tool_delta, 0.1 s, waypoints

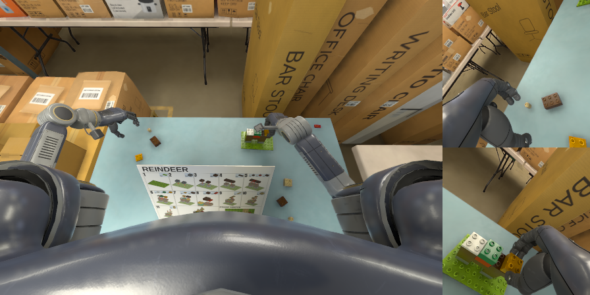R 212 621 359, -1 100 2, 4 -2 100, 25, tips 15 25 124, 23 66 125, 6 66 125, -10 43 56, -22 42 50. L -399 595 351, 0 100 0, -57 0 -82, 60, tips 15 -9 124, 24 -84 126, 6 -84 125, -10 -40 66, -22 -39 59. Base. Head 0 66. Camera 1508, 0 91 41, 100 0 0

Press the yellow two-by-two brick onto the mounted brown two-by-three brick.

R500500507500500500485t503531489i498484495m499483493r500500500l501499500 L500500500501500501501t500501500i500501500m500500500r500500499l500500499 B499499500 E499498
